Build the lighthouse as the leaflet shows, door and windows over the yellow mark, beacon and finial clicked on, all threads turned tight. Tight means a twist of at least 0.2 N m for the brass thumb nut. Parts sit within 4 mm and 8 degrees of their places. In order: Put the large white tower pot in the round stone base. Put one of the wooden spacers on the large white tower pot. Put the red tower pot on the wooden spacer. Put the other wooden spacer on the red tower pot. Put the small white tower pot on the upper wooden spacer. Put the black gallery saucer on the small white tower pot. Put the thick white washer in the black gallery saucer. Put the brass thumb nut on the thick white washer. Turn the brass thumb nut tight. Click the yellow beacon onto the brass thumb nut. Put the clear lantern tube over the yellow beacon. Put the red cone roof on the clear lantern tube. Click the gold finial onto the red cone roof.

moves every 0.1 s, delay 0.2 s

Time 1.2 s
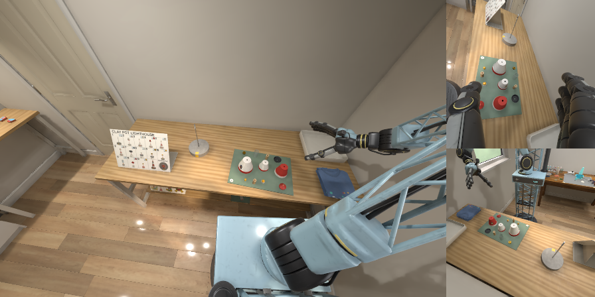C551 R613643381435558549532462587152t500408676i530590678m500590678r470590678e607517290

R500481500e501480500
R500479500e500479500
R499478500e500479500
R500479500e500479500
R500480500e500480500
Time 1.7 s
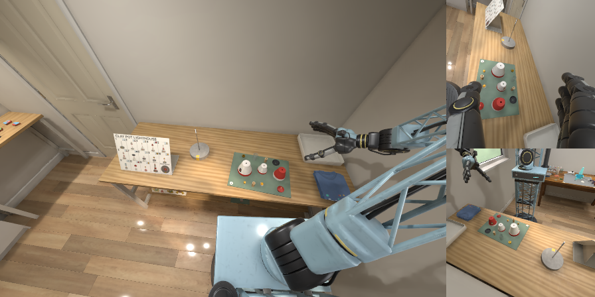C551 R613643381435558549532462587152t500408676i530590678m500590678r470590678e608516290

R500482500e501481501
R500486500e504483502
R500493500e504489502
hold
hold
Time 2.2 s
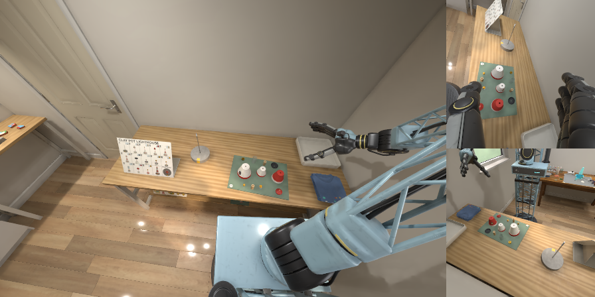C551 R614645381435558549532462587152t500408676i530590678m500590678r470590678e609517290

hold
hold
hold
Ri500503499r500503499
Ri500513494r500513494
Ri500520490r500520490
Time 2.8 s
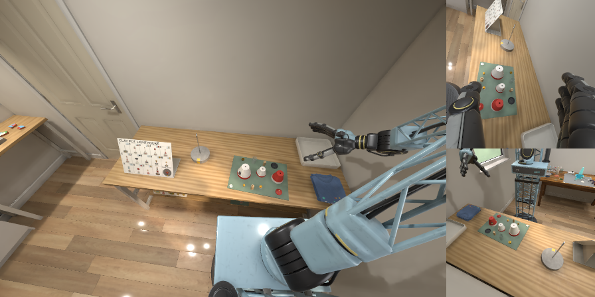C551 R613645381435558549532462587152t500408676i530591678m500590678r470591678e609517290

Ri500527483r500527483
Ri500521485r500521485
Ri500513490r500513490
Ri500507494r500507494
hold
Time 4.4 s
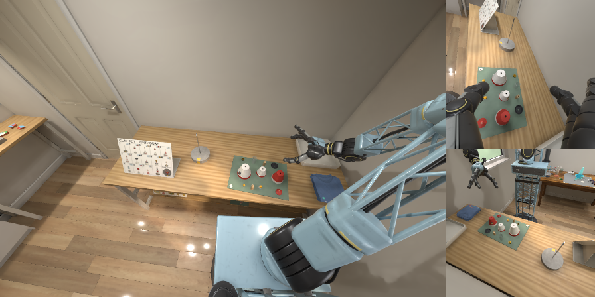C551 R589668388438560551542471586119t500426676i530625657m500568678r470625657e615526304

R457542512493510503500t500508499m500495500
R457542512493510504500t500508499m500495500
R456542512493510504500t500509500
R457543512493509504500t500499500m500498500
R459542512494509504500t500506501i500497503m500484499r500497503
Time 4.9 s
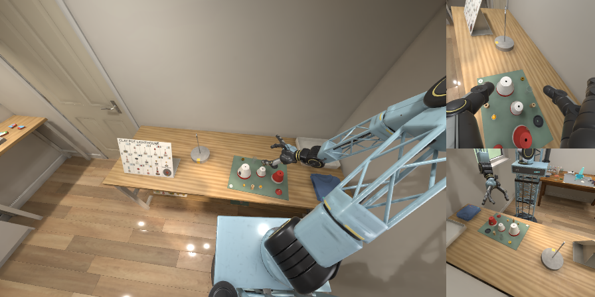C551 R566691395442563553559487580096t500436676i530625657m500556678r470625657e624543322

R461542512494509504500t500499500i500500501m500499500r500500501
R466539511496508503500t500504500m500503500
R474534509498505501500m500502501
R483526505499503500500t500504500i500501499m500503500r500501499e489523527
R491518502
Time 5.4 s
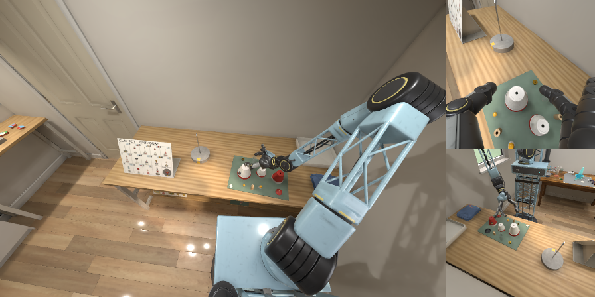C551 R545713400445564554570500571089t500440676i530624658m500552678r470624658e619562347

R497511501m500503500
R499506501
R500503501
hold
R500500500
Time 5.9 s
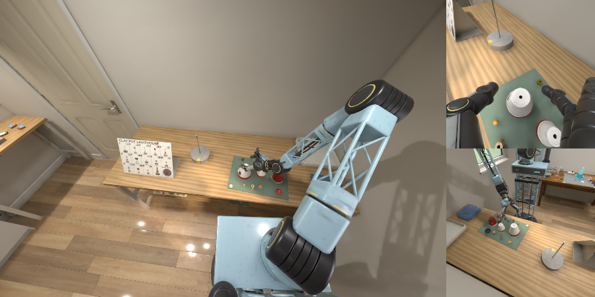C551 R542721402446564555571500570088t500443676i530623658m500554678r470623658e617568352

hold
hold
R500505500
R501514501
R500526502e504526512
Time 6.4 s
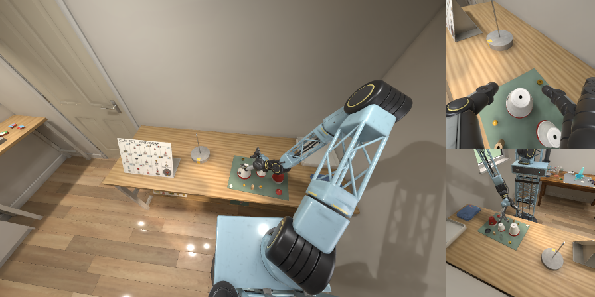C551 R542721402446564555571500570088t500443676i530623658m500554678r470623658e617568352

R500535503e505535516
R500538502e504538516
R500536501e503536514
R501529500
R501520500
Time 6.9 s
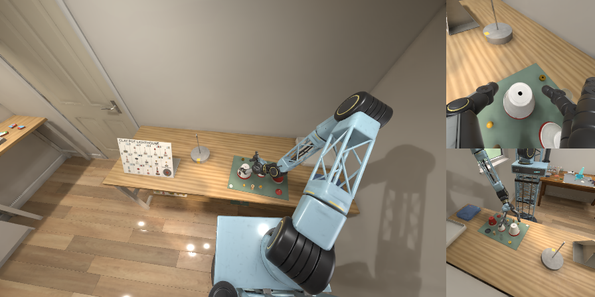C551 R542737403446564554571500570088t500443676i530623658m500554678r470623658e619586360

R500512499
R500507499
hold
hold
hold
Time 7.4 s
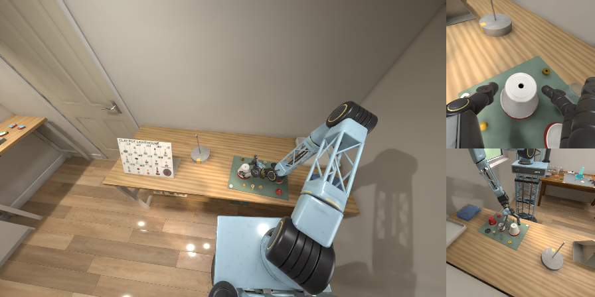C551 R542746403446564555571500570088t500443676i530623658m500554678r470623658e619593362

R499500500t500503500m500496500
Rt500504500m500495500
Rt500504500m500495500
Rt500504500m500495500
Rt500504500m500495500
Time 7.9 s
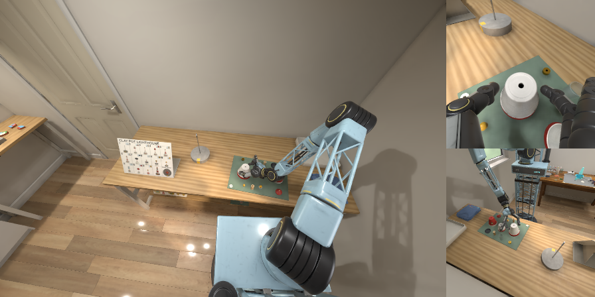C551 R542746403446564555571500570080t500446676i530623658m500549678r470623658e619593363

Rt500504500m500495500
Rt500504500m500495500
Rt500505500m500495500
Rt500505500m500499500
R500500500t500505500
Rt500505500
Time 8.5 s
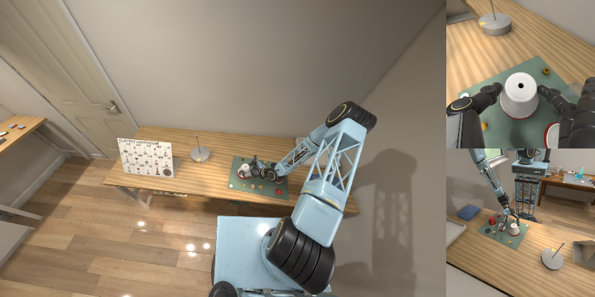C551 R542746403446564555571500570068t500453676i530623658m500544678r470623658e619593363

Rt500504499i500501499m500492499r500501499
Rt500512498i500498502m500479496r500498502
Rt500519496i500494505m500468492r500494505
Rt500522495i500491507m500466490r500491507
Rt500523495i500491507m500465490r500491507
R500498499t500523495i500494504r500494504
R499490500i500498502r500498502
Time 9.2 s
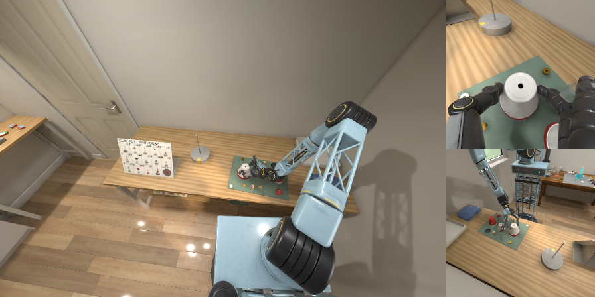C551 R542746403446564555571500570063t500455676i530613667m500542678r470613667e619593363

R497479501500499500500e498480494
R489466505500497500500e494468492
R480457510500495500500i500499501r500499501e489460491
R469452515500489500500i500496502r500496502e489460488
R465454517500484500500
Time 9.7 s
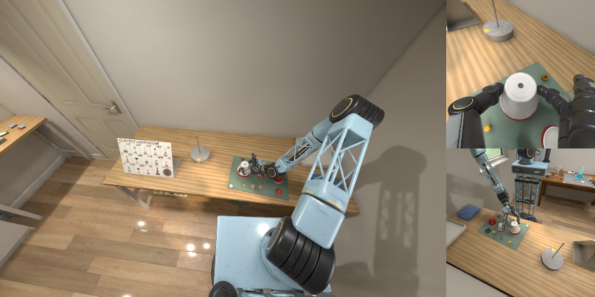C551 R537733405444564553569500573063t500455676i530609670m500542678r470609670e616580360

R469461516500485501500
R475470513500487501500i500496502r500496502
R478475511500488501500i500495503r500495503
R479476511500489501500
R479477512501490500500e487488501
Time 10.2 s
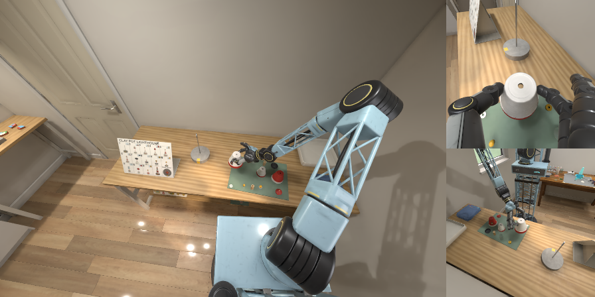C551 R521714412433565536548500588063t500455676i530602673m500542678r470602673e616570354

R478477512501490500500e467477508
R476477512500490501500e460475510
R475475512500489501500e455475509
R472471514500487500500
R466467516500485500500
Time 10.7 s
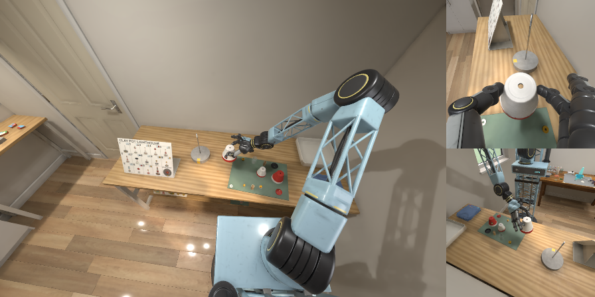C551 R508702418427564523530500595063t500455676i530599675m500542678r470599675e601559356

R459463519500482500500
R457460521500481500500
R457459521500482500500
R458462519500483500500
R465469517501488500500
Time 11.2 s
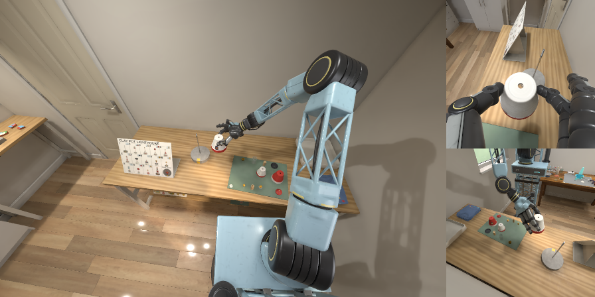C551 R487682426423564498498501600063t500455676i530599675m500542678r470599675e573550360

R472476514501493500500
R481486509500497501500
R487494506500499501500
R494501503
R499503501
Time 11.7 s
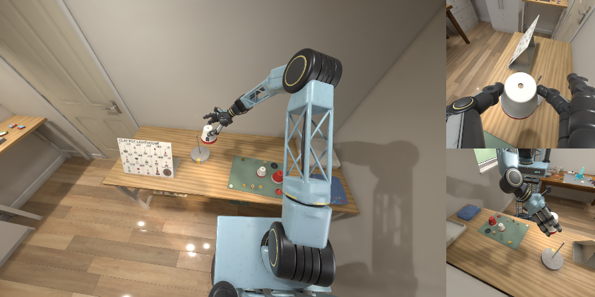C551 R473672433425564488484500599063t500455676i530599675m500542678r470599675e561550362

hold
hold
R500499500
hold
R499499500
R493499505
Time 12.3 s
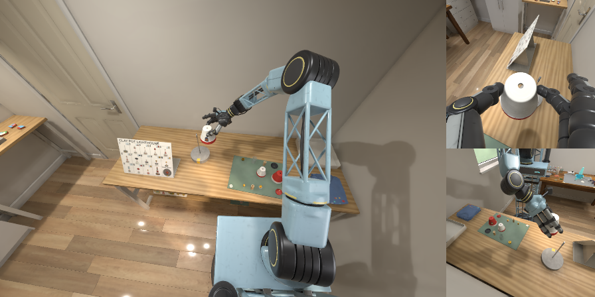C551 R472673433424564488485500599063t500455676i530599675m500542678r470599675e561551363

R483499512e485507507
R472500520
R463500526
R460502528
R462506527
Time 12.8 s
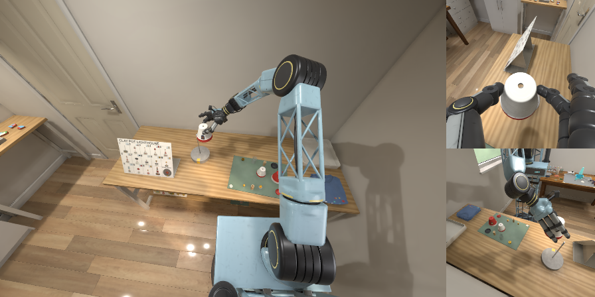C551 R461673441424564488484501599063t500455676i530599675m500542678r470599675e553557367

R474522518
R488539508
R498546502
R501543500
R501533500
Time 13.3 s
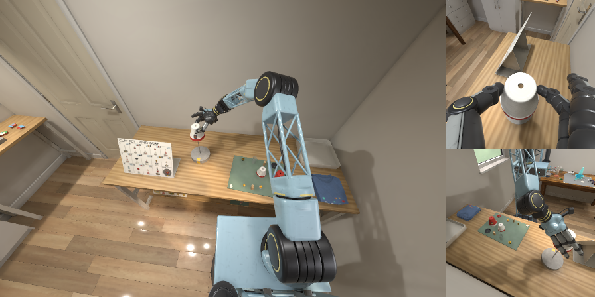C551 R449688449424564487484501599063t500455676i530599675m500542678r470599675e544573376

R501521499
R501510500
R501505499
hold
hold
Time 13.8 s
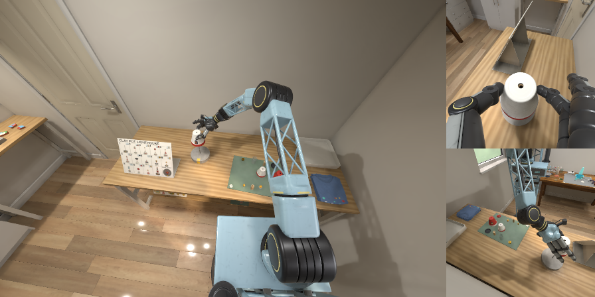C551 R449699449424564488485500599063t500455676i530599675m500542678r470599675e545581379

hold
R501499500
R500500500
R499501500
R497501500
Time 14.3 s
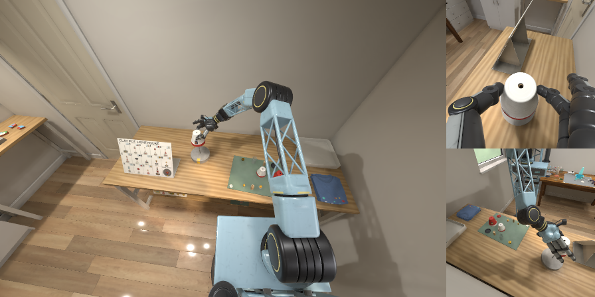C551 R449699449424564488485500599063t500455676i530599675m500542678r470599675e545581379

R497502500
R498504500
R500504500e496503501
R501504500
R500504500
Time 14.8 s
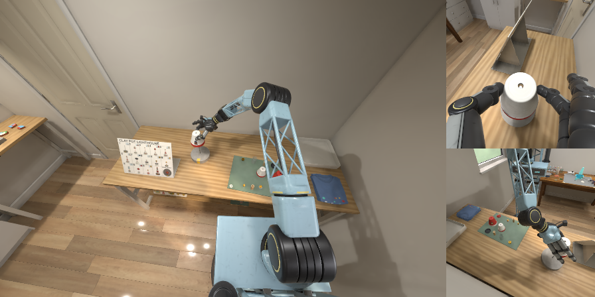C551 R448701449424564488485500599063t500455676i530599675m500542678r470599675e544582379

R500505500
hold
hold
hold
R501499499
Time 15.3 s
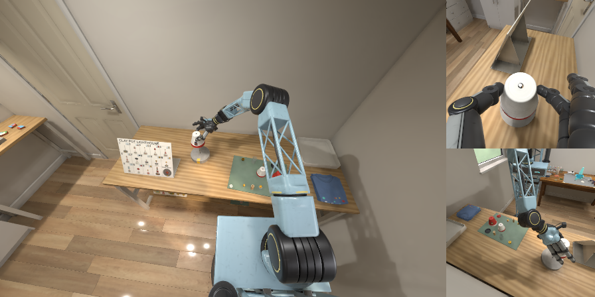C551 R448703449424564488485500599063t500455676i530599675m500542678r470599675e543584380

hold
hold
R500510500
R500523500
R500535500
R501540500
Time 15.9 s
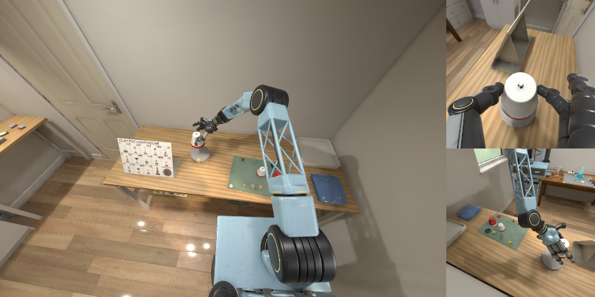C551 R448708449424564488485500599063t500455676i530599675m500542678r470599675e543587381

R501542499
R501542499
R500539500
R500534500
R501524500
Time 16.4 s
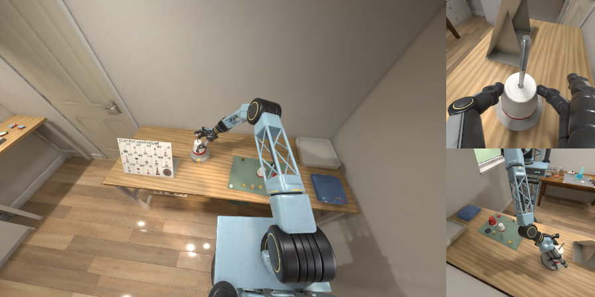C551 R448731449424564488484500599063t500455676i530599675m500542678r470599675e543606385

R501514500
R501505500
hold
hold
hold
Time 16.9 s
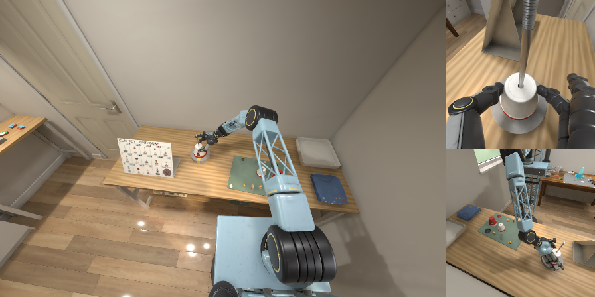C551 R448738449424564488485500599063t500455676i530599675m500542678r470599675e542612386

R500500500t500512498m500482497
Rt500501500m500499500
Rt500499500m500501500
hold
Rt500499500
R500499499m500501500
R500493499t500495500i500502499m500505500r500502499
R501485499t500491500i500513492m500509500r500513492e498485498
R505476497t500494500i500514491r500514491
R511472491i500514491m500504500r500514491
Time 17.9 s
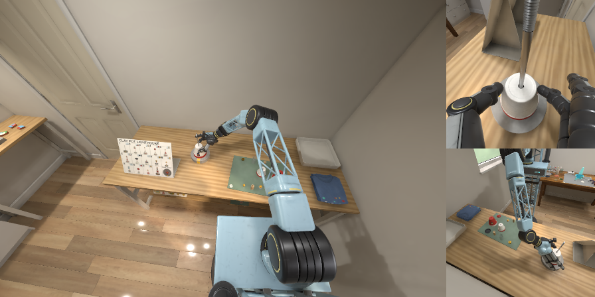C551 R448736449424564488485500599072t500451676i530601674m500547678r470601674e542609386

R525475482500504499500i500513490r500513490
R536481472500508498500i500511491r500511491
R542486468500512497500
R542490467499515496500
R538494469499515495500i500502498r500502498
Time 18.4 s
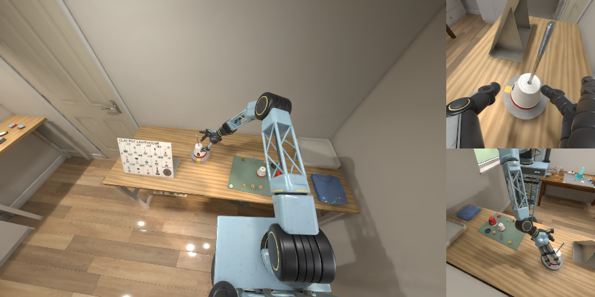C551 R460724440425566496494499600082t500447676i530622660m500552678r470622660e559588381

R531495473499513496500e537478486
R526496478498511497500e533486488
R524497480498511497500e541495488
R523498481499510497500e549505487
R521498483499508498500
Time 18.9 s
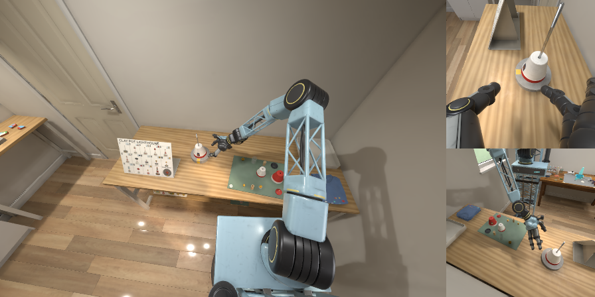C551 R479721427431571514520500598082t500447676i530624657m500552678r470624657e584579374

R518498485499507498500
R516498485499507498500
R516497486499507498500e555536482
R517497486499508499500e543528482
R522497481499510498500e539522479
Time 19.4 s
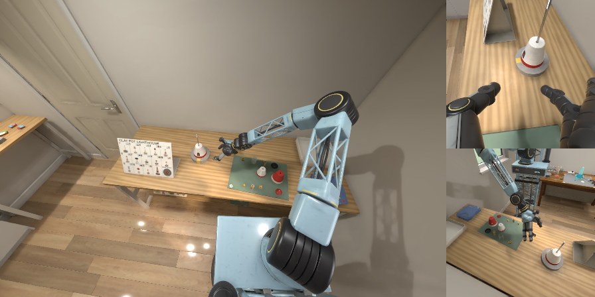C551 R489720418438574524536500593082t500447676i530625657m500552678r470625657e615593365

R531495474498515497500e542515473
R540493468497518496500e536502471
R545493464497520496500e536500467
R546493462496522495500e536504465
R548493461495522495500e535505464
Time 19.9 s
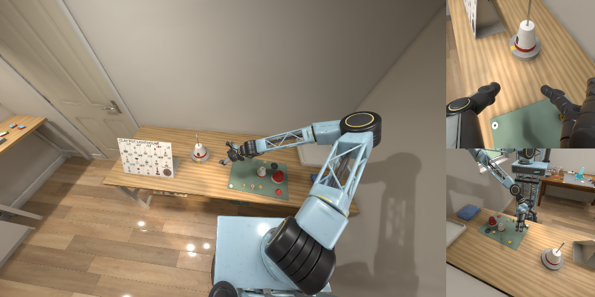C551 R506717406450578536559500581082t500446676i530625657m500552678r470625657e636599351

R548494461495522496500e532500464
R547494462495522496500e527498465
R547494462494521496500e523494465
R544496467494518497500
R527499481496510498500
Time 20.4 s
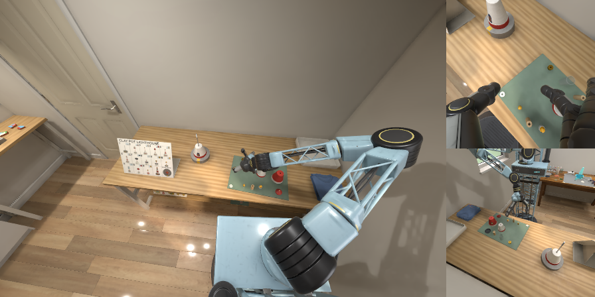C551 R533713386473584546587500550082t500446676i530625657m500552678r470625657e654600330

R509501494
R500501500499500499500
hold
hold
R503506498t500502500m500498500
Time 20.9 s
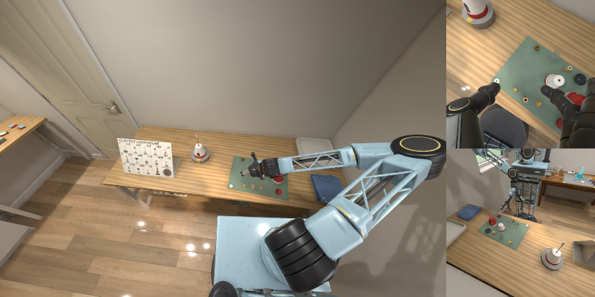C551 R543712379480587546592501539082t500446676i530625657m500552678r470625657e657598325

R506512496t500506500m500494500
R510519493500502500500t500509500m500491500
R513524490500503500500t500511500m500489500e511526490
R514527487499503499500t500512500m500489500e512530488
R514529487499503499500t500512500m500488500
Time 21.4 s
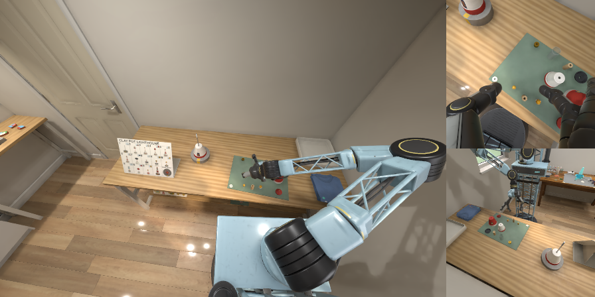C551 R546719377481587546593501537070t500452676i530625657m500545678r470625657e660605322

R513531489t500501500m500498500
R511533491500502500500t500506499i500497502m500490498r500497502
R507534493t500502500i500501500m500498500r500501500
R504534496500501499500t500505500i500501499m500496500r500501499
R502534498t500504499i500501500m500495499r500501500e502535497
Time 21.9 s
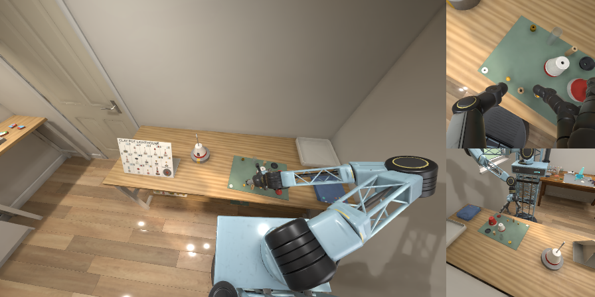C551 R553735371483587546594500533046t500463676i530623658m500532677r470623658e664622316

R501534499t500512497i500495504m500482495r500495504e501535496
R500530499t500502500i500500501m500500501r500500501e499530498
R500524500t500506499i500498502m500494499r500498502e498523499
R499518500t500497502i500503497m500508503r500503497e500517498
R500512500t500497501m500506501
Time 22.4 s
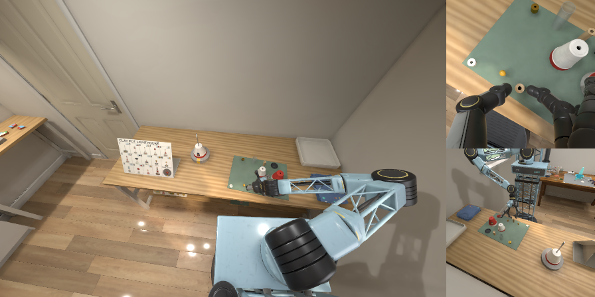C551 R554753371484587546594500533030t500471675i530622659m500524677r470622659e664639315

R500506500i500502498r500502498
R500503500
hold
hold
hold
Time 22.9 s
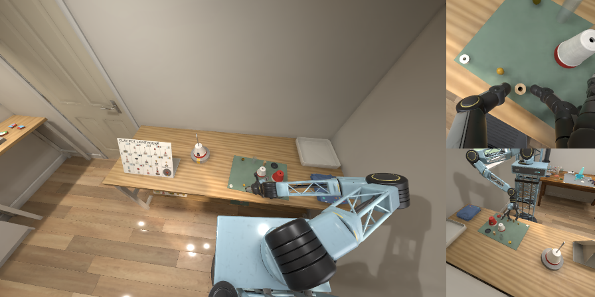C551 R554758371485587546594499533038t500468676i530625656m500530678r470625656e664642315

Rt500503500m500497500
R500500500t500505500m500495500
hold
Rt500504500m500496500
Rt500504500m500496500
Rt500504500m500496500
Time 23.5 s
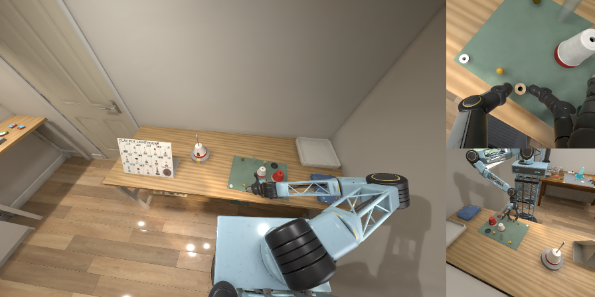C551 R554758371485587546594499533029t500473676i530625656m500525678r470625656e664642315

Rt500504500m500496500
Rt500504500m500496500
Rt500504500m500496500
Rt500501500m500495500
Rt500503499i500498502m500494498r500498502
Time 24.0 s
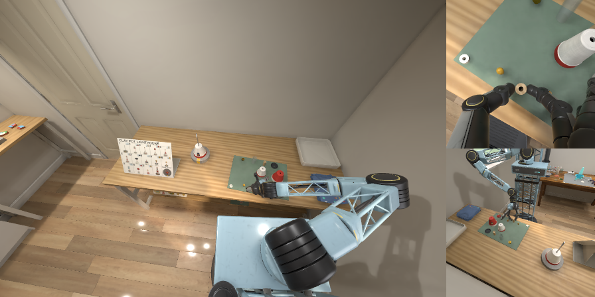C551 R554758371485587546594499533019t500478676i530625656m500520678r470625656e664642315

Rt500507497i500494505m500488495r500494505
R500499500t500511496i500493506m500484493r500493506
R499490501i500492506r500492506
R497480503t500511496i500492506m500484494r500492506
R488471509500499500500i500492506r500492506
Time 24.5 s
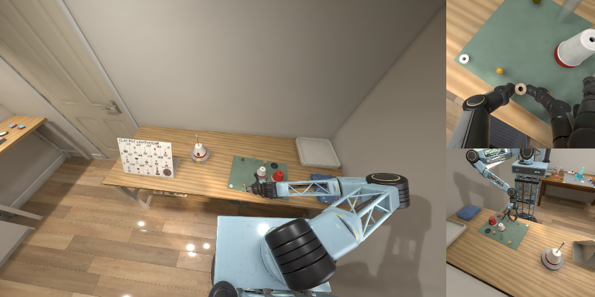C551 R554756371485587546594500533016t500479675i530618662m500518677r470618662e664640315

R477466516t500511496i500492505r500492505e489476528
R467463524499497500500i500492505r500492505e481476538
R460464529500495500500i500492505r500492505
R457466532500494500500i500492505r500492505
R455467533500494500500i500492504r500492504e466471546
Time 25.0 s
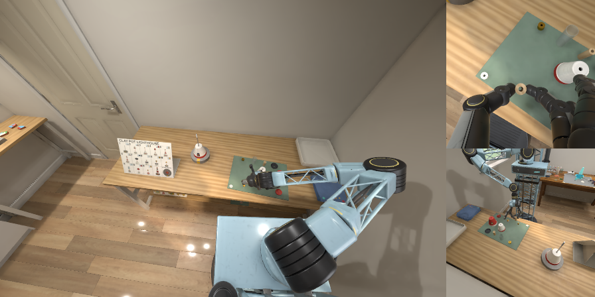C551 R540738380482588545593500537016t500479675i530606671m500518677r470606671e655627332

R454469534500493500500i500493503r500493503e466475541
R454470534500493500500i500494503r500494503
R455471534500493501500
R454471534501493501500e464475530
R454471534501493500500e463478528
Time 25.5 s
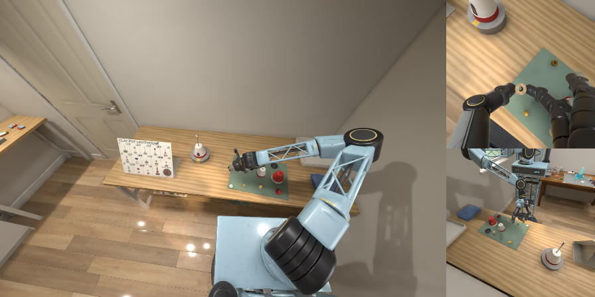C551 R517723396478588542588500547016t500479675i530596676m500518678r470596676e639615351

R454471534500493500500e461478526
R454471534500494501500e463478522
R454470534500494501500e463481520
R455471534501493500500e462486519
R454471534501493500500e463486517
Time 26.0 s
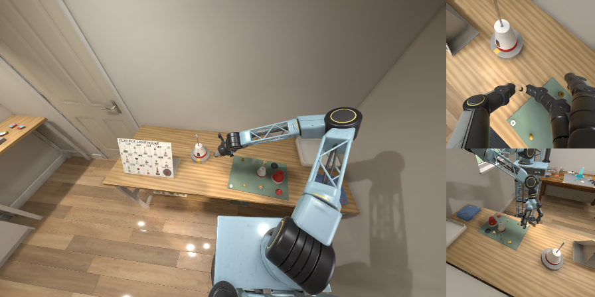C551 R490706416472588539581500558016t500479675i530595677m500518678r470595677e614600368

R454472534500493501500e462490516
R454472534500494501500e464494515
R456473533501495501500e462498515
R459476530501495500500e465500513
R466481525
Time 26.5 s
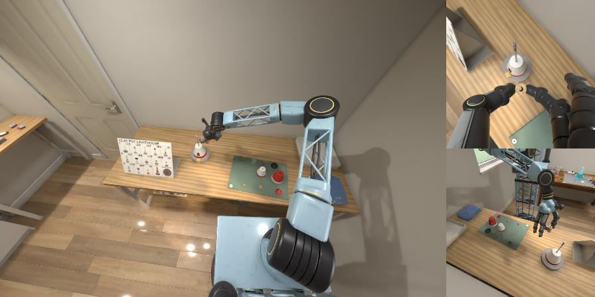C551 R464691434468588535574500568016t500479675i530595677m500518678r470595677e593595376

R474488519
R482495513501499501500
R489500508
R495503504
R499503502
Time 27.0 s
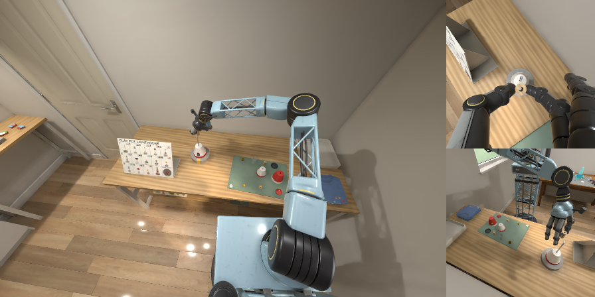C551 R451685443466588534571500570016t500479675i530595677m500518678r470595677e580596380

hold
R501501500
hold
hold
hold
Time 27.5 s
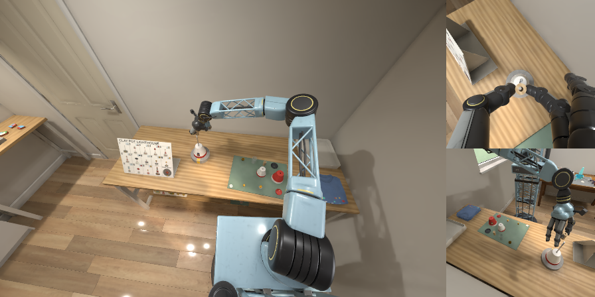C551 R451686444466587535571500570016t500479675i530595677m500518678r470595677e580597381

R499500501
R498500502501500499500
R497501503
R497501504501500499500
R497501504
R496500504501500499500
R496500504
